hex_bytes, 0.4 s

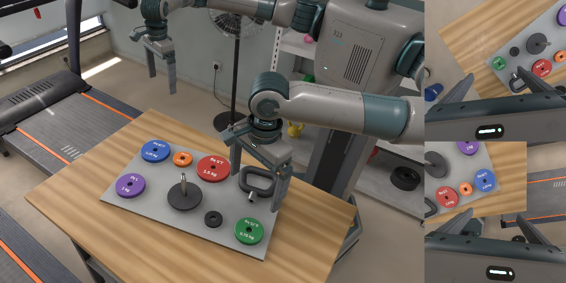R -174 594 968, 0 100 0, -61 0 79, 128. L 105 578 475, 0 100 0, -62 0 79, 128. Base. Camera 1698, 1 67 74, 100 -1 0

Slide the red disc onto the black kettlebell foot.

83A82E8328037F880000083B82F81E8037F8800000B195BC94B
